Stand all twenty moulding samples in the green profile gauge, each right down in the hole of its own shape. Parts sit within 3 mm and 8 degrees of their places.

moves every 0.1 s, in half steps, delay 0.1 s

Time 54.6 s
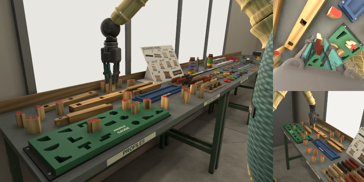C517 R469556462500600501593501462023e558417447

R495502381497518499500e477480415
R495502381500518500500
R495504381500518500500
R497506380498518501500
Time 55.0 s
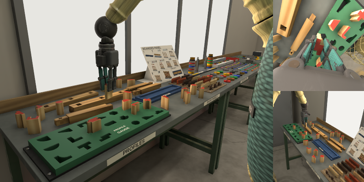C517 R468557435500600501586500450023e552413426

R495504381498518501500
R498504382498518501500
R498504382498518501500
R496504383500516500500
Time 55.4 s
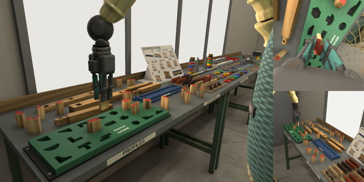C517 R468558409500600500578501438023e550412407

R495504393499510498500e491504439
R496506408497506499500e491506473
R498504438e494504501
R499502462e495504516
